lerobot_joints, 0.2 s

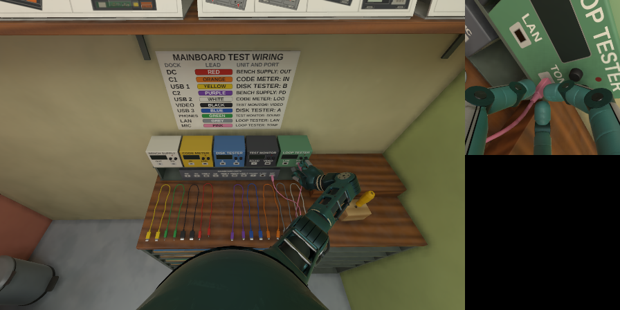R joints 48 40 51 47 -96 -4, 599 -312 161, 86 2 -52, 28 -86 43, 14, tips 0 -18 152, 9 5 149, -15 9 152. Torso joints 796. Base. Head 0 50. Camera 106 0 837, 64 0 -77, 0 -100 0
{"j1.pos": 47.8, "j2.pos": 40.0, "j3.pos": 50.8, "j4.pos": 47.5, "j5.pos": -96.3, "j6.pos": -4.4, "grip.pos": 9, "thumb_x.pos": 0.0, "thumb_y.pos": -17.8, "thumb_z.pos": 152.3, "index_x.pos": 8.9, "index_y.pos": 5.1, "index_z.pos": 148.9, "middle_x.pos": -15.3, "middle_y.pos": 8.8, "middle_z.pos": 151.9, "t1.pos": 796.1, "forward.pos": 0.0, "left.pos": 0.0, "turn_left.pos": 0.0, "pan.pos": 0.0, "tilt.pos": 50.0}

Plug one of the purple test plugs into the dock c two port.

{"j1.pos": 47.9, "j2.pos": 39.9, "j3.pos": 51.2, "j4.pos": 47.5, "j5.pos": -96.5, "j6.pos": -4.3, "grip.pos": 13, "thumb_x.pos": 0.0, "thumb_y.pos": -17.9, "thumb_z.pos": 152.3, "index_x.pos": 14.5, "index_y.pos": 8.0, "index_z.pos": 151.4, "middle_x.pos": -15.6, "middle_y.pos": 8.8, "middle_z.pos": 151.9, "t1.pos": 796.1, "forward.pos": 0.1, "left.pos": 0.0, "turn_left.pos": 0.0, "pan.pos": 0.0, "tilt.pos": 49.9}
